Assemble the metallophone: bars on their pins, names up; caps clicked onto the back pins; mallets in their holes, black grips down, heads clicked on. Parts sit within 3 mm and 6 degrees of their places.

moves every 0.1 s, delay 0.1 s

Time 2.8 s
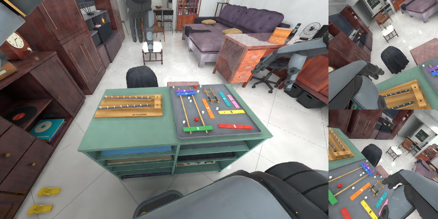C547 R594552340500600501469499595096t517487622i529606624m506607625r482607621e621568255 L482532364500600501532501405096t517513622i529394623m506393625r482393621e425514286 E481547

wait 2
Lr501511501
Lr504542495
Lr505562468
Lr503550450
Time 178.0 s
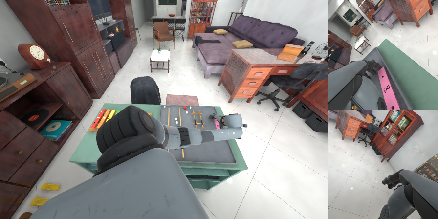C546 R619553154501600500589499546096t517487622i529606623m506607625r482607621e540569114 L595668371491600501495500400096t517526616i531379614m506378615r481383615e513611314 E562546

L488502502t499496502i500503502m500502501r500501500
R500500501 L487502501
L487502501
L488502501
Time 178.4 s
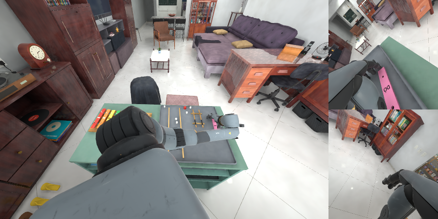C546 R619553154501600500589499546096t517487622i529606623m506607625r482607621e541569114 L591667372491600501495500400096t517526616i531379614m506378615r481384616e509613314 E562546

L489502501
L491502501
L494502501
hold
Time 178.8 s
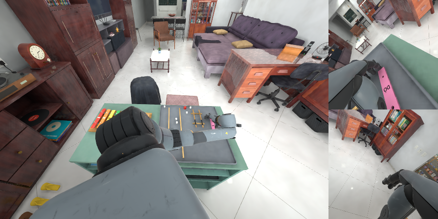C546 R619553154501600500589499546096t517487622i529606623m506607625r482607621e541569114 L587667372491600501495500400096t517526616i531379614m506379615r481384616e505614314 E562546

hold
L499502500
Lt500497501i500502501
Lt500499500i500501500
Lt500501500i500499500m500499500
Lt500502500i500499499m500498499r500498499
Lt500503498i500498498m500497498r500497498
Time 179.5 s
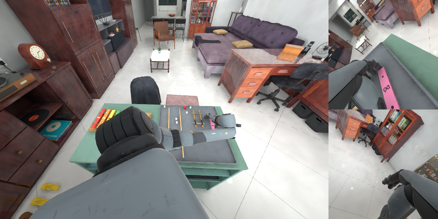C546 R619553154501600500589499546096t517487622i529606623m506607625r482607621e541569114 L587667372491600501495500400096t517525617i531378613m506378615r481384616e505615314 E562546

Lt500504496i500498498m500497497r500497497
Lt500504494i500497497r500497497
Lt500504494i500498499m500498498
Lt500505493m500499499
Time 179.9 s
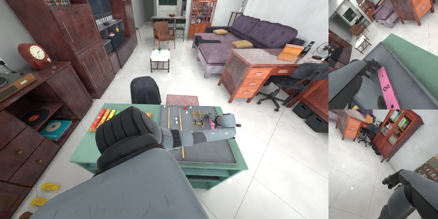C546 R619553154501600500589499546096t517487622i529606623m506607625r482607621e541569114 L587668372491600500495500400096t517525616i531375611m506375612r481380612e505615314 E562546

Lr500499500
Lt500504497r499495496
Lt500504498r499495496
L500499500m500499500
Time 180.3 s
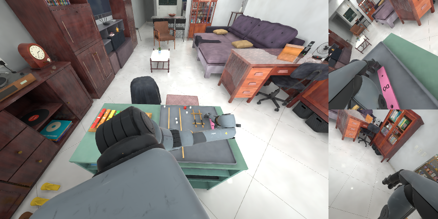C546 R619553154501600500589499546096t517487622i529606623m506607625r482607621e541569114 L587668372491600500496500400096t517530611i531375611m506374612r480377610e505615314 E562546

L500493500t500502499r500498499
L500486500500501500500
L500482501500505500500
L500481501499511499500
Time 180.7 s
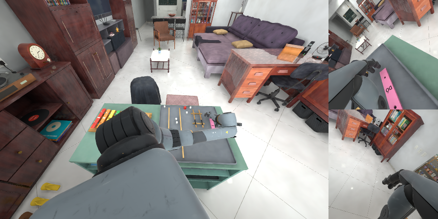C546 R619553154501600500589499546096t517487622i529606623m506607625r482607621e540569114 L587663372491600501492500400096t517532610i531375611m506373612r480374608e504615314 E562546

L501487502499519499500
L501494502499526499500
L500498502498530498500
L499498502498530498500e473499514
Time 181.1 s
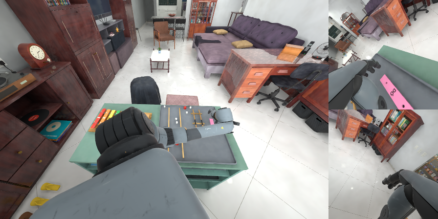C546 R619553154501600500589499546096t517487622i529606623m506607625r482607621e541569114 L587659373493600502463499407096t517532609i531375611m506373612r480374608e498616317 E562546

L500498502498530498500
L501498502498531498500
L501497502498531497500
L501498502498531497500
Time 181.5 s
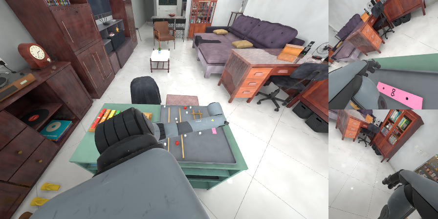C546 R619553154501600500589499546096t517487622i529606623m506607625r482607621e541569114 L587658373495600502425498434096t517532609i531375611m506373612r480374608e488614324 E562546

L501498502498530498500
L501497503498527498500
L500498502498523498500
L500499502499518499500
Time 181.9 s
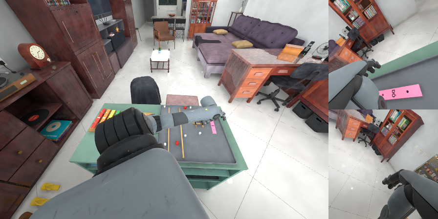C546 R619553154501600500589499546096t517487622i529606623m506607625r482607621e541569114 L588658374499600501403499476096t517532609i531375611m506373612r480374608e483608333 E562546

L500499501499513499500
L500498501499508499500
L500499501500504500500
L500500500500501500500
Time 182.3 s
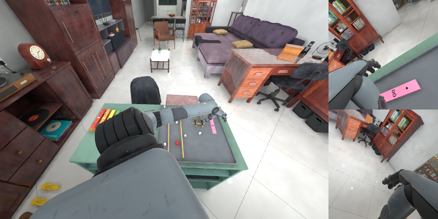C546 R619553154501600500589499546096t517487622i529606623m506607625r482607621e541569114 L588657375500600501400500490096t517532609i531375611m506373612r480374608e483605336 E562546

hold
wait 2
Lt500498501i500503502m500508503r500502501
Lt500493506i499509507m500538505r502519507
Lt500487510i498515511m500569487r506564499
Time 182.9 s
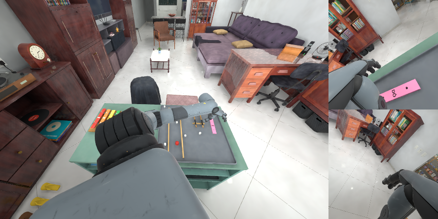C546 R619553154501600500589499546096t517487622i529606623m506607625r482607621e541569114 L588657374500600500401500490096t517531610i531377612m506379614r480376609e483605336 E562546

Lt500485510i498516510m500566469r506577473
Lt500488506i499512506m500539464r504557456
Lm500514478
Lr500505485
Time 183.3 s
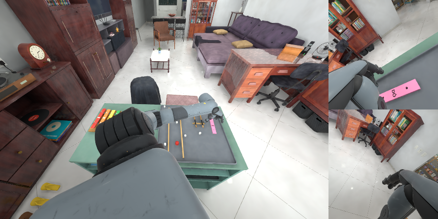C546 R619553154501600500589499546096t517487622i529606623m506607625r482607621e541569114 L588657374500600500401500490078t517516621i529393623m506452587r487455586e483605335 E562546

Lm500502494r500501493
Lt500497501i499507501r500500495
L500501500t500492502i499513501
L500502500t500489502i499515499
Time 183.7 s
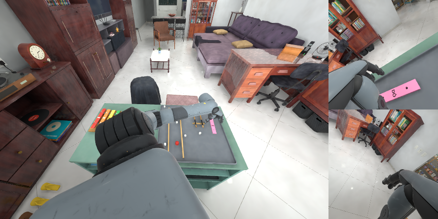C546 R619553154501600500589499546096t517487622i529606623m506607625r482607621e541569114 L588657374500600500401500490070t517513622i529397624m506456576r487460568e483605335 E562546

L500502500t500490501i499513493
L500502500t500490498i499513486
L500502500t500490493i499511487
L500503500t500488487i499510492
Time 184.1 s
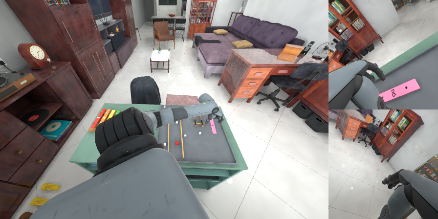C546 R619553154501600500589499546096t517487622i529606623m506607625r482607621e541569114 L588658374500600500401500490046t517499624i527418617m506456575r487460567e483606335 E562546

L500503500t500489486i500503497
L500502500t500490490i500503499
L500502500t500494498
L500503500t500500501i499506499m500500499r500500499
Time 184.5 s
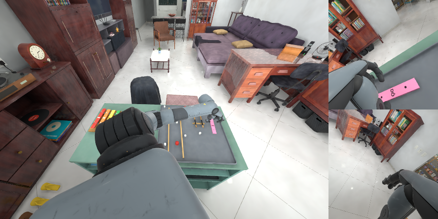C546 R619553154501600500589499546096t517487622i529606623m506607625r482607621e541569114 L588659374500600500401500490025t517483608i526427609m506456575r487460567e484606335 E562546

Lt500499499i500502500m500500501
L500502500m500500501
L500502500t500495498i500502500m500500499r500500499
L500503500t500498500i500500501m500500499r500500501
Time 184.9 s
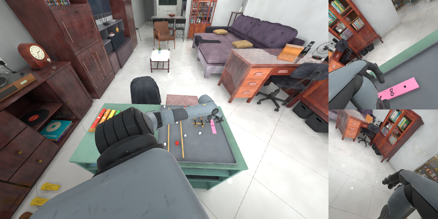C546 R619553154501600500589499546096t517487622i529606623m506607625r482607621e541569114 L588661374500600500401500490022t517481608i526429609m506456575r487460566e484606335 E562546

Lt500498500i500502500r500500499
L500502500i500499500m500500501r500500501
Lt500499500
L499501500
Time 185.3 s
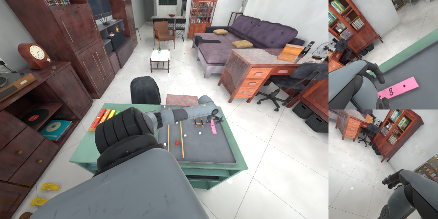C546 R619553154501600500589499546096t517487622i529606623m506607625r482607621e541569114 L588661374500600500401500490018t517478607i526431609m506456574r487460566e484606335 E562546

hold
hold
hold
L503505499
L505510497
